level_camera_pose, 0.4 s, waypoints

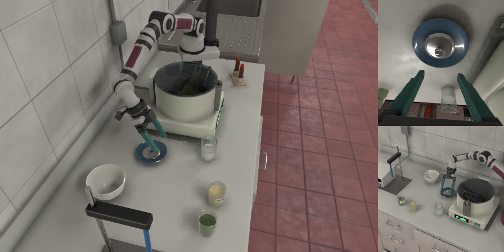R -96 730 733, 45 89 -12, 26 0 97, 69. Camera 1679, 1 66 75, 100 -1 0
R476683433545589488526500597069

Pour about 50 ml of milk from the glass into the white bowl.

R498677432561577484525500597080
